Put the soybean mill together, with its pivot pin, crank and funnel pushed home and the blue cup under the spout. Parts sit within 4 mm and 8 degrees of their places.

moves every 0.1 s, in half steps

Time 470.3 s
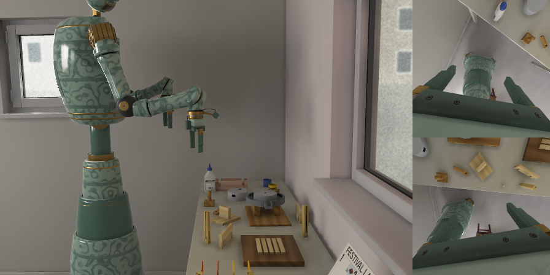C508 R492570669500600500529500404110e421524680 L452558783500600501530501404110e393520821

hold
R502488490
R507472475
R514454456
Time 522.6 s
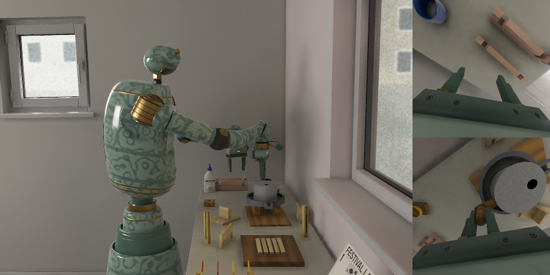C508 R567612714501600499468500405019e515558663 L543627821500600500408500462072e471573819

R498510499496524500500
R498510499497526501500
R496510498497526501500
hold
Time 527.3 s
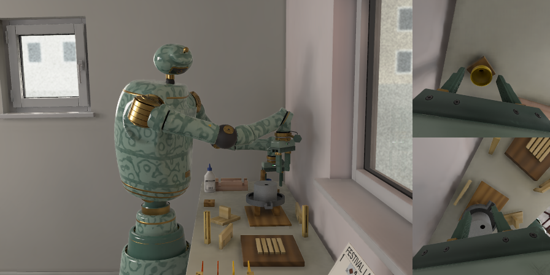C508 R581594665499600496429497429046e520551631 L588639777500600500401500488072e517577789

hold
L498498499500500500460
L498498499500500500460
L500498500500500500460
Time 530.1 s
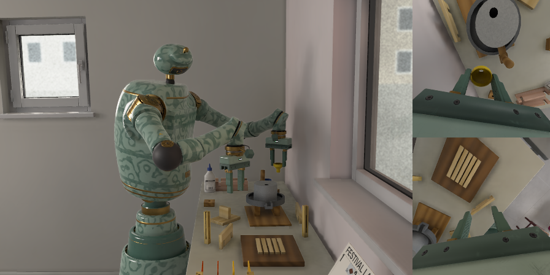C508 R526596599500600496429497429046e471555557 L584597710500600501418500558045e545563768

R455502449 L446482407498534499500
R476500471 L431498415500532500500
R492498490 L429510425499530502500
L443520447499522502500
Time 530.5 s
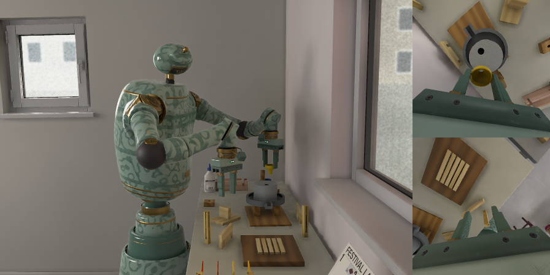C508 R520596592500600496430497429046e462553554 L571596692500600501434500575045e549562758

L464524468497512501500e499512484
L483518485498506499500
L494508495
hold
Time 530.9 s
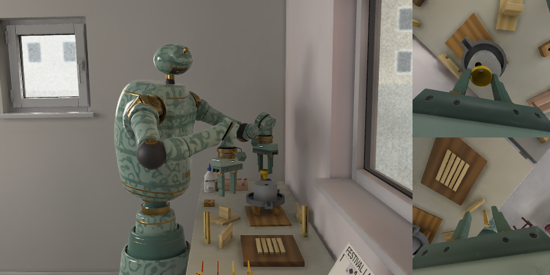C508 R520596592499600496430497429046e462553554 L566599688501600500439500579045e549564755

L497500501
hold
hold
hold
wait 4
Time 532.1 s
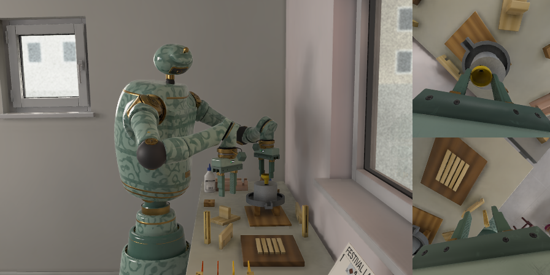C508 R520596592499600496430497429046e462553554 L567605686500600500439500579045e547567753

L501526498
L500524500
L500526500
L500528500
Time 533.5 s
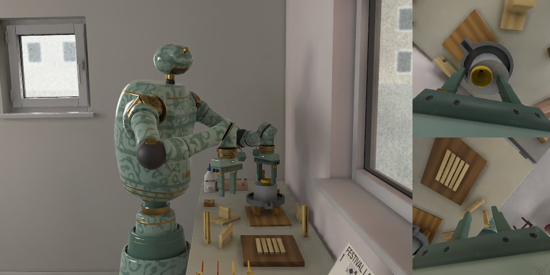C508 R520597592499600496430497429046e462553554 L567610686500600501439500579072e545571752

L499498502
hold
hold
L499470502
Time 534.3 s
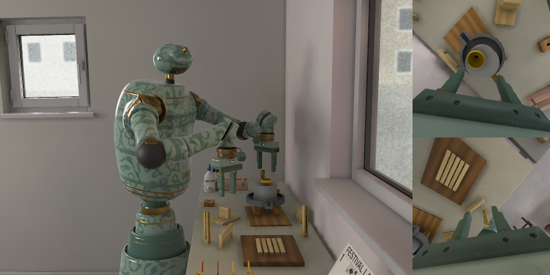C508 R520596592499600496430497429046e462553554 L569596695500600500438500579072e548562759

L515458602500496500503
L516470609500496500500e473476591
L516482613500496500500e461486590
L515502615501496503500e452494586
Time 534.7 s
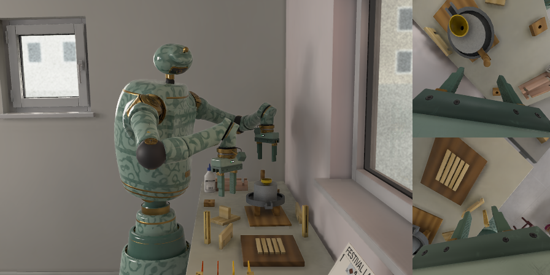C508 R520596592499600496430497429046e462553554 L572591717501600499436501577075e543557778

L518516614502496501500e446498579
L517528611500494500500e441506570
L516538609
L515544606502496501500
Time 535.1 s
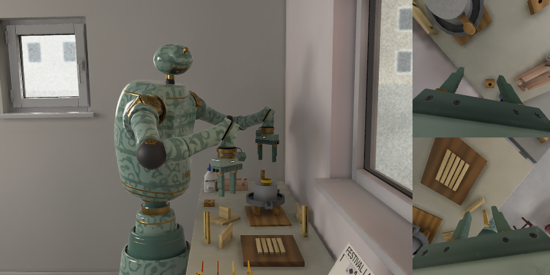C508 R520596592499600496430497429046e462553554 L575598741500600499434501575075e531557794

L516544604503496499500
L516544604501496498500
L516546604500496500500e451496535
L518546605500494500500e459498527
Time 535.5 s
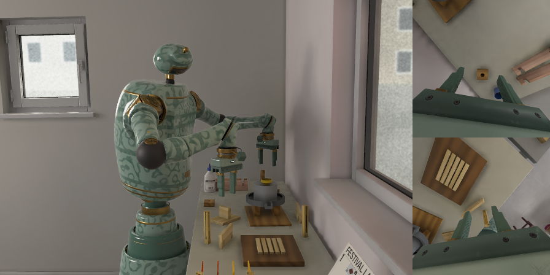C508 R520596592499600496430497429046e462553554 L579607763500600499431500573075e520556803

L516546604e465496524
L516544604503496499500e469496519
L516544604503496499500e475502511
L516544604501496498500
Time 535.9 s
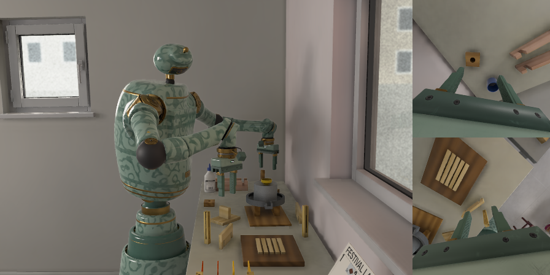C508 R520596592499600496430497429046e462553554 L582617785500600500429500570075e514556806

L516546604501496498500
L516548604501496498500
L515548597500496500500
L512546574502496501500
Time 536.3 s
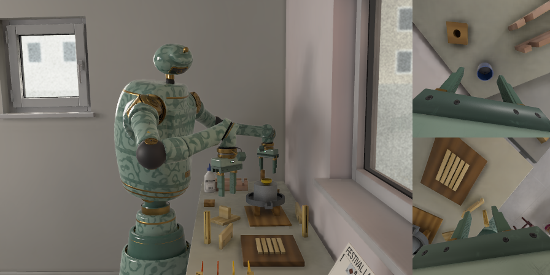C508 R520596592499600496430497429046e462553554 L585627806500600499427500568075e513559805

L508542545
L504526520
L502512505501500498500
L500504500
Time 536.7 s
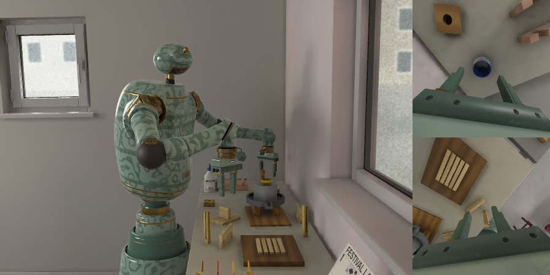C508 R520596592499600496430497429046e462553554 L586632811500600500427500568075e515562802

hold
hold
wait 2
L498524499
L495548497
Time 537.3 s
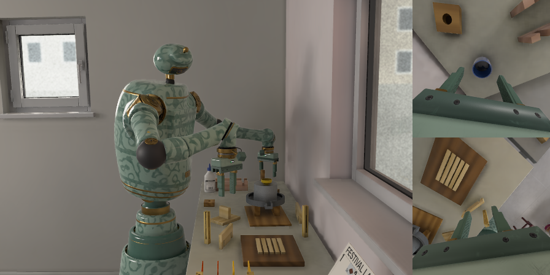C508 R520596592499600496430497429046e462553554 L586633811500600500427500568075e516563802

L495556496
L498548499
L500528500
L500510500
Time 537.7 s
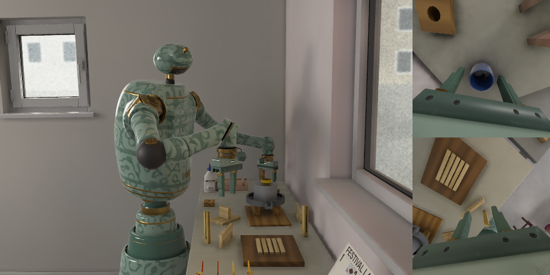C508 R520596592499600496430497429046e462553554 L585643810500600500427500568075e517568798

hold
L498498499500500500468
hold
hold
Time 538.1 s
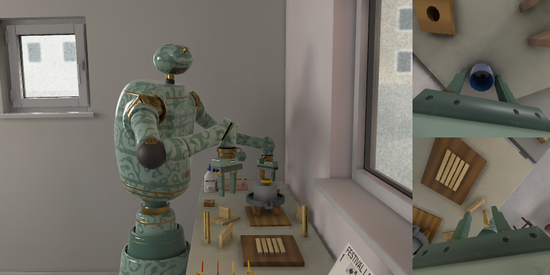C508 R520596592499600496430497429046e462553554 L585643810500600500427500568048e517568798

L500500500
hold
L500500500501500498493
hold
hold
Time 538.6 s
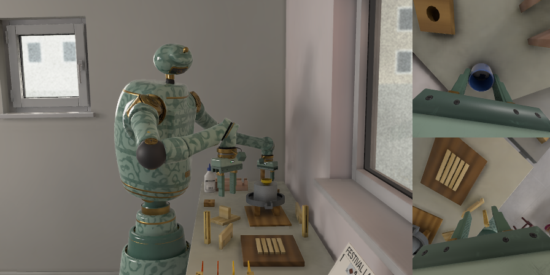C508 R520596592499600496430497429046e462553554 L585643810500600500427500568048e517568798

L499474497
L500448491500502500500
L496426470500512500500
L492416446499522502500
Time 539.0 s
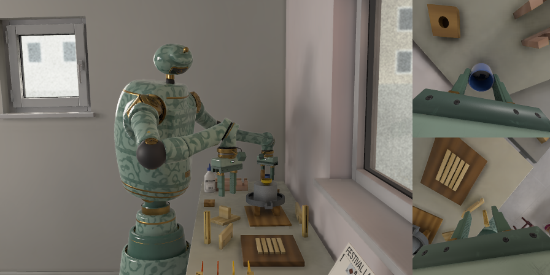C508 R520596593499600496430497429046e462553554 L585635807501600500429500570048e514564802

L489412433499530502500
L489412429499532502500
L490410425499532502500
L490410425499530502500
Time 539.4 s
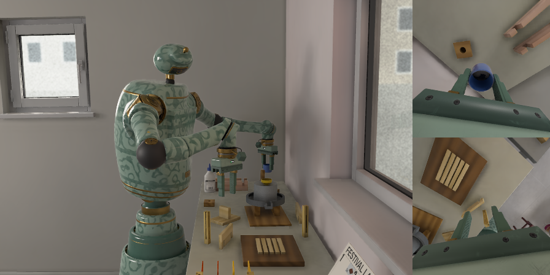C508 R520596592499600496430497429046e462553554 L583616793500600501446500584048e513554808

L490412425499530502500
L489414422499532502500
L488422415497534501500
L487432408498534499500
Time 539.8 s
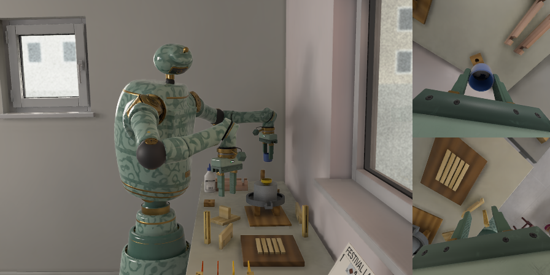C508 R520596592499600496430497429046e462553554 L581599776500600501466500594048e516548808

L487446399500534500500
L488460393499534502500
L487474389499532502500
L486486388500532500500e552532445
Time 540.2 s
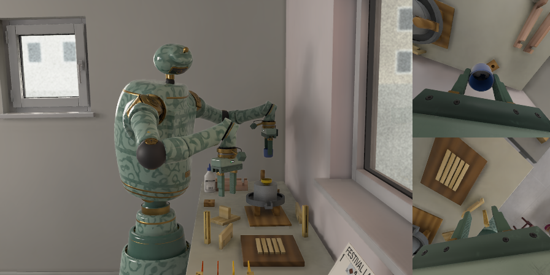C508 R520596592499600496430497429046e462553554 L579591754500600501490499599048e526551801

L486494388498532499500
L486498386498532499500
L486498386500530500500
L486498388500530500500
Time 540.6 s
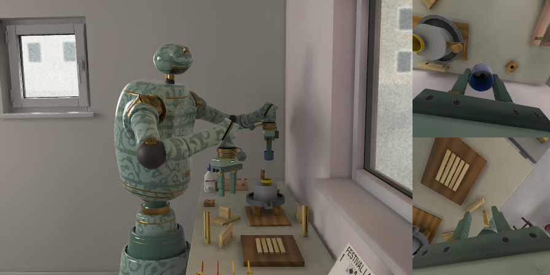C508 R520596592499600496430497429046e462553554 L576590730500600501513499599048e537556787

L486498388497530501500
L486498388497530501500
L486498388498530499500e543500416
L486498388498532499500e539490415
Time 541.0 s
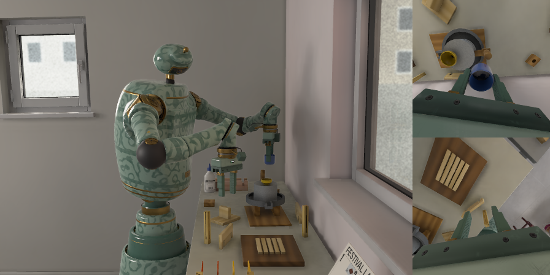C508 R520596592499600496430497429046e462553554 L574590707500600501534499594048e547558770

L486498388498530499500
L486498388498530499500
L486500388498530499500
L486500388498530499500e514492398
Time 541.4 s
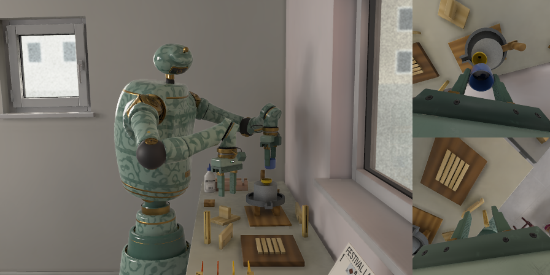C508 R520596592499600496430497429046e462553554 L571590683500600501555500584048e553557749

L486502388498532499500
L487510390498534499500
L489530400498536499500
L490554416498536499500
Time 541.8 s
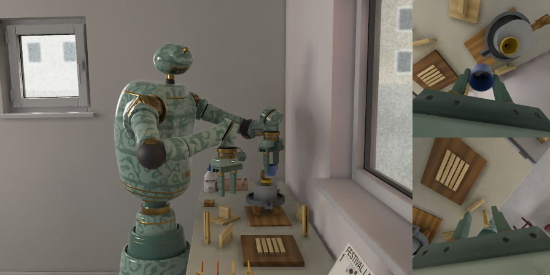C508 R520596592499600496430497429046e462553554 L568593660500600501573499568048e552557727

L492580441498536499500
L494598464498536499500
L499610484498534499500
L500614496498532499500
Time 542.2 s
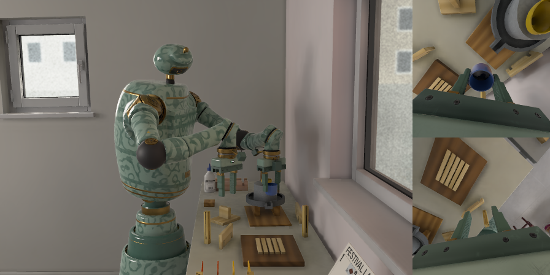C508 R520596592499600496430497429046e462553554 L567612650500600501588500547048e542569717

L502616505498530499504
L501612512498528499500
L501590518498520499500
L501564522498510499500
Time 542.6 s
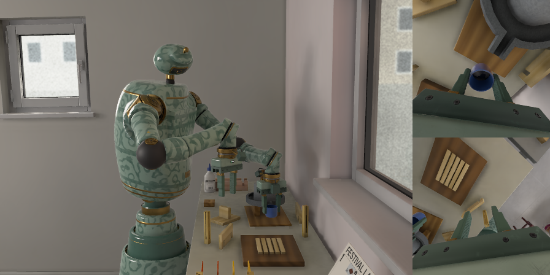C508 R520596592499600496430497429046e462553554 L567634652500600501596500528048e536576717

L500536520498504499500
L500516513
L500504504
hold
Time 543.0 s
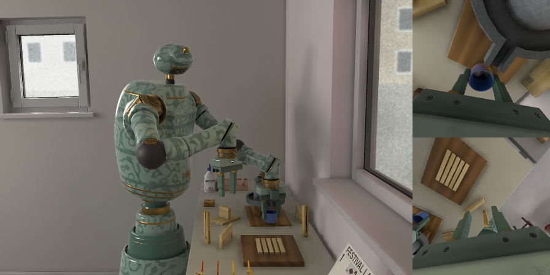C508 R520596592499600496430497429046e462553554 L567639654500600500596500527048e535578719

hold
hold
hold
L499500517
L497502531
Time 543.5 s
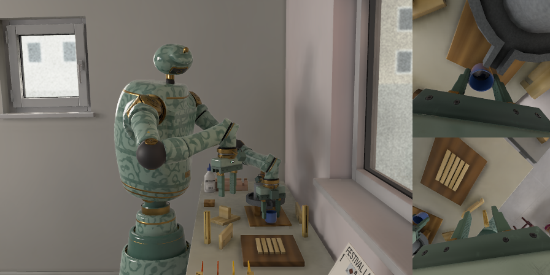C508 R520597592499600496430497429046e462553554 L567639656501600500596499527048e535578720

L497504540
L497506536502502501500
L498508523
L498510510
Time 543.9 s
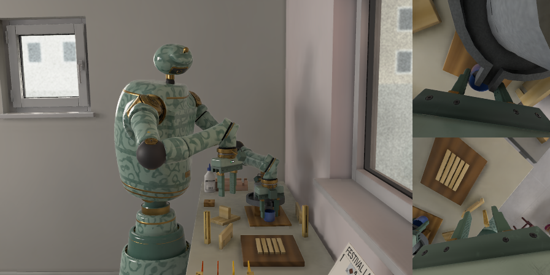C508 R520596592499600496430497429046e462553554 L567641662500600501597500526048e535581727

L498506504
hold
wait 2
L500500500500500500527
hold
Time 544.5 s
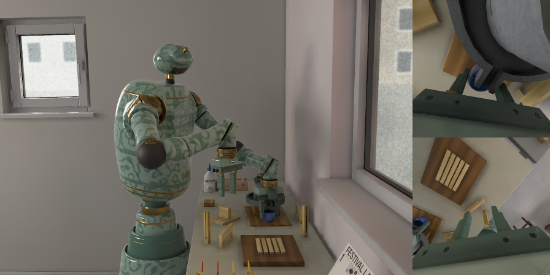C508 R520596592499600496430497429046e462553554 L567641663500600501597500526069e535581727

hold
hold
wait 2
L498472486
L495442473
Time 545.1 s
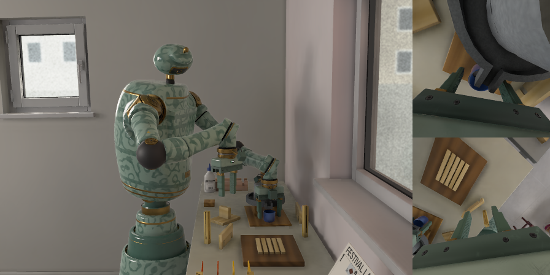C508 R520596592499600496430497429046e462553554 L567640662500600501597500526075e536580727

L483420461
L466414460
L443416461e502486472
L427424462
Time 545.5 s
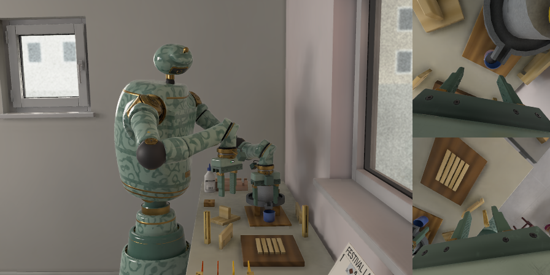C508 R520596592499600496430497429046e462553554 L560622653501600500597499526075e538577722

L420428463
L419430465
L431442473
L447456480
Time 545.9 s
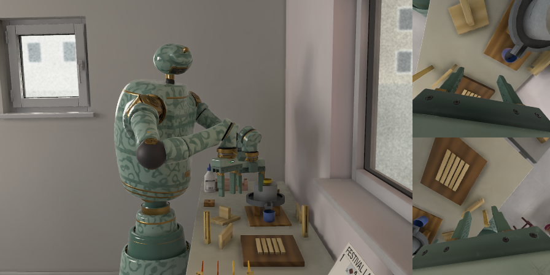C508 R520596592499600496430497429046e462553554 L545608646501600500597499526075e539572716

L470476488
hold
hold
L499498502
